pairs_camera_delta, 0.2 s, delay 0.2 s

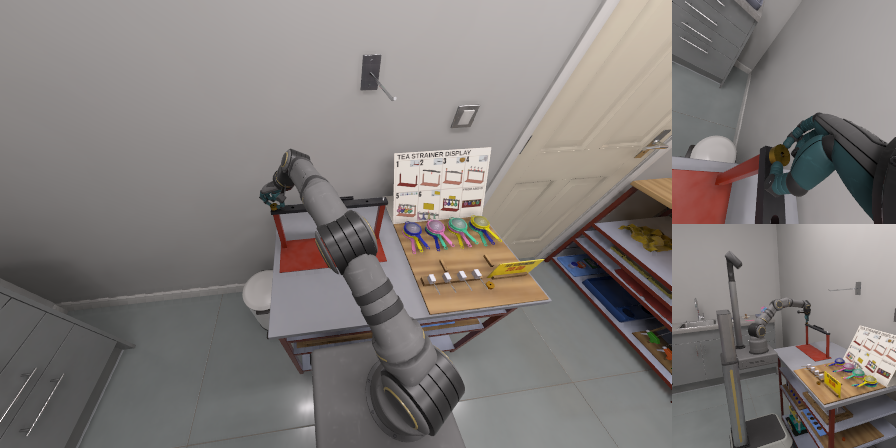R -207 -57 754, 0 67 74, -91 -31 28, 13, tips 14 21 91, 15 56 92, 5 37 62. Base. Head -8 47. Camera 1553, 0 -68 -73

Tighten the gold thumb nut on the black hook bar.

position x=+0 y=+0 z=+0 grip=-13 thumb thumb_x=+3 thumb_y=+23 thumb_z=-12 index index_x=+5 index_y=-22 index_z=-15 middle middle_x=+0 middle_y=+0 middle_z=-3
